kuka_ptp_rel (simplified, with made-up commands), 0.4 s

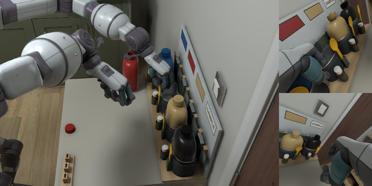R joints 151 28 -118 115 -110 88 -61, 724 -76 284, 13 -8 -99, 82 -55 15, 11, tips 24 36 133, 26 80 136, 9 54 93. L joints 107 50 -88 88 73 -37 13, 893 220 93, 15 -8 -98, -85 50 -17, 4, tips 22 -46 153, 33 -68 154, 9 -72 154. Torso joints 415. Base. Camera 816 -847 1102, -2 71 -70, 100 4 1

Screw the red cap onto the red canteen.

R: GRIP(11.0)
L: PTP_REL {A1 -0.11, A2 0.47, A3 0.11, A4 0.17, A5 1.00, A6 0.11, A7 -1.43}
L: GRIP(0.0)
